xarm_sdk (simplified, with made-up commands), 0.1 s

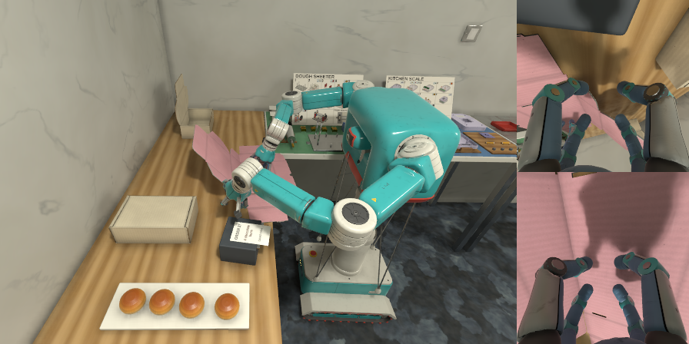R 513 -16 35, 36 2 -93, -72 64 -27, 39, tips 0 -26 123, 27 0 123, 0 27 123, -27 0 123. L 588 223 91, 26 -49 -83, 68 70 -19, 49, tips 0 32 123, 31 0 123, 0 -31 123, -32 0 123. Base. Camera 500 903 692, 1 -81 -59, -100 -3 3
right.set_servo_cartesian([512.8, -15.9, 35.3, -164.2, 13.8, -127.5])
right.set_gripper_position(266)
right.move_thumb(0.0, -25.6, 123.2)
right.move_index(27.2, 0.0, 123.4)
right.move_middle(0.0, 27.2, 123.0)
right.move_ring(-27.1, 0.0, 123.3)
left.set_servo_cartesian([587.7, 223.2, 90.5, -166.9, 31.2, 142.7])
left.set_gripper_position(332)
left.move_thumb(0.0, 31.5, 123.2)
left.move_index(31.2, 0.0, 123.3)
left.move_middle(0.0, -31.2, 122.8)
left.move_ring(-31.5, 0.0, 122.8)
base.move(0.0, 0.0, 0.0)

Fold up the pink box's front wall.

right.set_servo_cartesian([525.8, -20.6, 34.3, -172.3, 6.5, -127.9])
right.set_gripper_position(258)
right.move_thumb(0.0, -25.7, 122.9)
right.move_index(26.9, 0.0, 123.5)
right.move_middle(0.0, 26.2, 123.1)
right.move_ring(-26.3, 0.0, 123.3)
left.set_servo_cartesian([535.6, 215.9, 93.6, -172.2, 29.6, 141.0])
left.set_gripper_position(334)
left.move_thumb(0.0, 31.6, 123.2)
left.move_index(31.4, 0.0, 123.3)
left.move_middle(0.0, -31.4, 122.8)
left.move_ring(-31.7, 0.0, 122.7)
